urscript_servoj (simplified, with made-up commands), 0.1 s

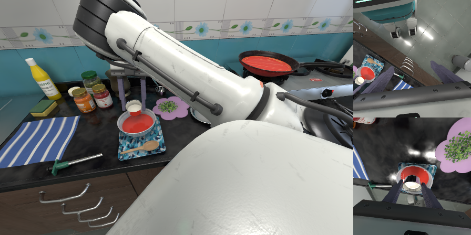R joints 112 -7 124 64 61 98 1, 504 -329 107, -21 34 -92, -74 -67 -8, 63. L joints 136 26 -97 93 -48 101 -111, 372 89 321, 0 0 -100, 0 100 0, 128. Torso joints 331. Camera 118 -68 456, 42 -60 -68, -82 -57 0
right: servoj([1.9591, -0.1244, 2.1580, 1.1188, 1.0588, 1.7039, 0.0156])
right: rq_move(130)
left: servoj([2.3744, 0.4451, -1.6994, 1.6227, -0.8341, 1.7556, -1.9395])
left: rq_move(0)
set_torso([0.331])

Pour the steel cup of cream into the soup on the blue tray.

right: servoj([2.0081, -0.1007, 2.2492, 1.1334, 0.9771, 1.6455, 0.0337])
right: rq_move(159)
left: servoj([2.3740, 0.4465, -1.6997, 1.6253, -0.8346, 1.7540, -1.9387])
set_torso([0.332])
